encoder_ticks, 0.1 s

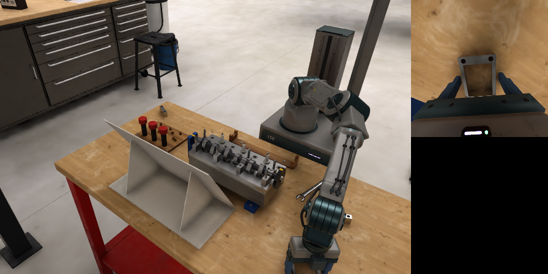R joints -43 67 -40 52 39 71 -28, 669 320 21, 0 0 -100, -63 78 0, 87. Torso joints 502. Base. Camera 1190 402 783, -63 -52 -58, -64 77 0
1554,2816,1595,2643,2490,2854,1727,87,502,0,0,2048

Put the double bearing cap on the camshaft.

1554,2815,1596,2645,2489,2853,1726,40,502,0,0,2048
